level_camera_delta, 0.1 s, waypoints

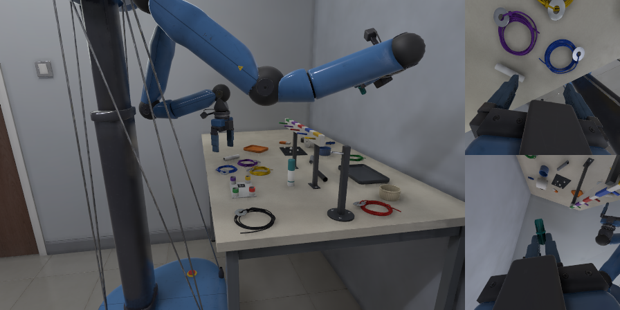R 386 36 885, -2 31 95, -86 47 -18, 15. L -49 305 1169, 0 100 0, -57 0 -82, 94. Base. Camera 392, -1 28 96, 100 3 0

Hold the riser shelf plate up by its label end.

R499499500499501500485 L499500500500499500500 B501505390
